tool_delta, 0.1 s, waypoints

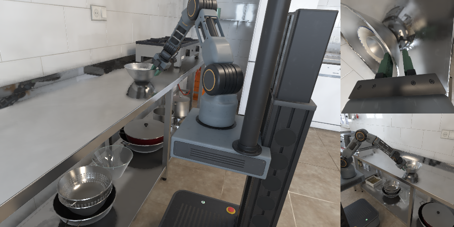R -74 285 1310, -47 82 33, 68 58 -45, 26. Camera 1031, 2 39 92, 100 -6 0

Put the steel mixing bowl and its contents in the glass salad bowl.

R500499501500499499474
